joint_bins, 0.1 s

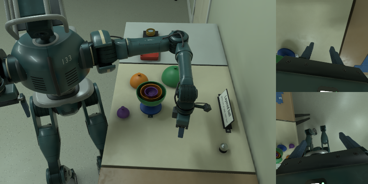R joints 135 46 -98 119 -50 97 -107, 314 -159 338, 0 0 -100, 0 -100 0, 110. L joints 109 85 -111 106 -89 87 -101, 381 454 119, 0 0 -100, 86 -51 0, 54. Torso joints 359. Base. Camera 1010 92 1039, -68 19 -70, 29 96 -2

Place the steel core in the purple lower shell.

128 128 128 128 128 128 128 255 124 123 128 108 131 125 118 125 128 128 128 128
